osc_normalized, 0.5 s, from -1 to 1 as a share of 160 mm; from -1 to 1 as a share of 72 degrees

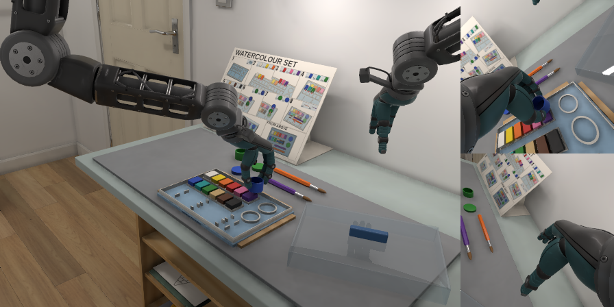R 286 -309 180, -1 0 -100, 99 14 -1, 96, tips 15 -12 123, 21 106 124, 4 106 125, -13 107 122. L 201 -56 67, 0 1 -100, -88 48 1, 29, tips 15 -25 124, 24 -69 125, 6 -68 125, -10 -43 56. Base. Camera -618 -257 507, 87 28 -41, 32 -95 3

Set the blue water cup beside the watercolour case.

[0.000, 0.000, 0.000, 0.000, 0.000, 0.000, -1.00, 0.000, 0.000, 0.000, 0.000, 0.000, 0.000, 0.000, 0.000, 0.000, 0.000, 0.000, 0.000, -0.172, -0.193, -0.086, 0.000, 0.000, 0.000, 0.71, 0.000, 0.000, 0.000, 0.000, 0.000, 0.000, 0.000, 0.000, 0.000, 0.000, 0.000, 0.000, 0.000, 0.000, 0.000]
